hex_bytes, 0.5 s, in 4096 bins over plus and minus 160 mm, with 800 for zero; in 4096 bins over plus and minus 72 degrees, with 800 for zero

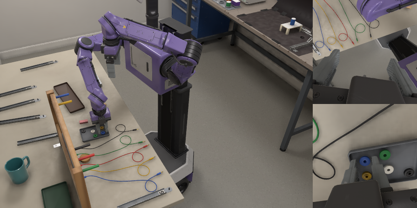R -279 1138 1168, 0 100 0, -93 0 -36, 28. L -182 753 1155, 0 100 0, 11 0 99, 94. Base. Camera 1169, 0 64 77, 100 0 0

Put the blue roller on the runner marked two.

7FE807889800800800B5F800800800800800800000800800800
